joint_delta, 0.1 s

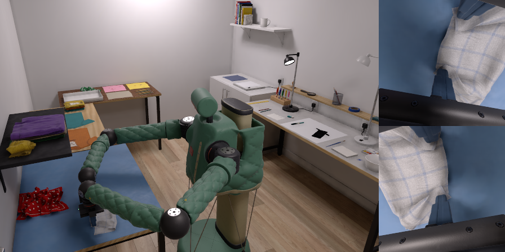R joints 84 24 -85 96 85 -91 -18, 778 39 14, 1 3 -100, 100 0 1, 0. L joints 91 41 -94 102 91 -85 -29, 786 151 15, 0 -3 -100, -100 0 0, 0. Torso joints 466. Base. Camera 838 1439 1065, -38 -84 -40, -91 41 0

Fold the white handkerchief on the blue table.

R499503500501499500498500 L499504500500499500497500 B500500500
